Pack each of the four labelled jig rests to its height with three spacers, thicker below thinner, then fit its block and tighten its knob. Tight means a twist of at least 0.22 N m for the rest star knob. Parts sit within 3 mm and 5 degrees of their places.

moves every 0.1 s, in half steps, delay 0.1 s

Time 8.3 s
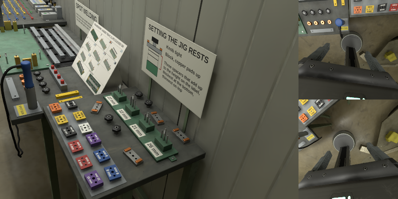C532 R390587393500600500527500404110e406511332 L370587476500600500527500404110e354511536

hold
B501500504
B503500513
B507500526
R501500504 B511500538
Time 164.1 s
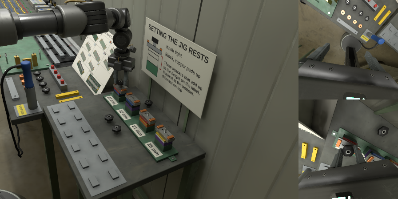C532 R478648511500600500587500452034e456560457 L339587522500600500579500439110e289510560

R500502500500582500500
R500502500500548500500
R500500500500518500500
hold
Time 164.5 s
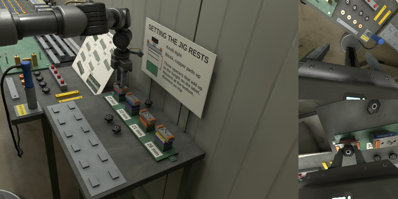C532 R478649511500600500554500416034e457562456 L339587522500600500579500439110e289510560

hold
R500500500500464500515
R500500500500428500511e500484502
R500500500500406500500
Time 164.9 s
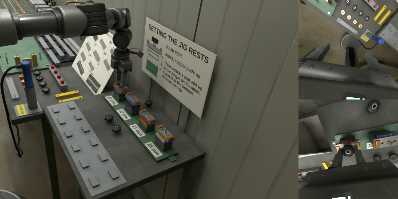C532 R478649511500600500568500427042e457561456 L339587522500600500579500439110e289511560

R500500500500396500500
R498500500500392500500e497474504
R500498500500392500500
R500498500500392500500e500486500
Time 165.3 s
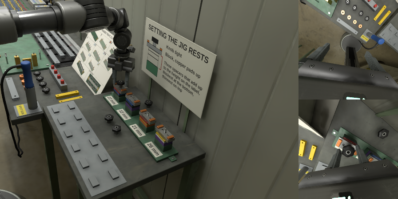C532 R478649511500600500600500497045e456556457 L339587522500600500579500439110e289510560

R500500500500392500500e500498500
R500500498500392500500e500498500
R500500500500392500500e505502497
R500502500500390500500
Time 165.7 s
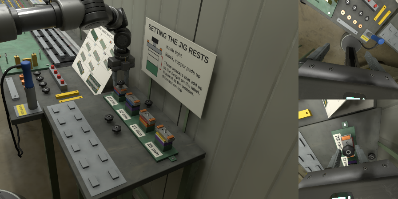C532 R478649511500600500562500578045e456556457 L339587522500600500579500439110e289510560

R500500500500390500500e502500498
R500496500500390500500e502502498
R500500500500392500500e505502497
R500502500500392500500
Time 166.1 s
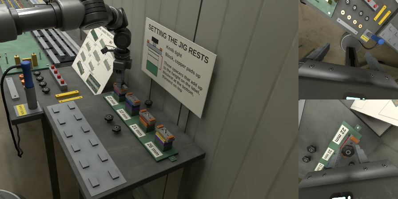C532 R478648511500600500494500600045e456556457 L339587522500600500579500439110e289510560

R500500500500392500500e502498498
R500498500502390500500e500502498
R500500500500392500500e505506497
R500500500500392500500
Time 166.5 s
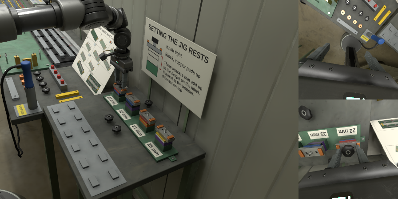C532 R478649511500600500422500563045e456556457 L339587522500600500579500439110e289510560

R500500500500392500500e500498500
R500498500500392500500e502500498
R500500500500390500500e502502498
R500500500500390500500e502498498
